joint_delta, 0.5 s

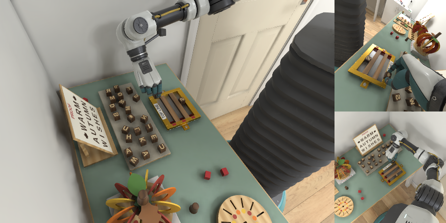R joints 4 50 77 88 -88 -79, 329 -444 66, -16 6 -98, 34 94 0, 6, tips 15 33 124, 15 62 125, 7 45 63, -10 43 56, -22 42 51. Torso joints 438. Base. Camera 707 -90 597, -50 -38 -78, -68 73 8

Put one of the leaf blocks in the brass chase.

R468507515510520495494t501511497i502489497m500500500r500499500l501499500 B500500500
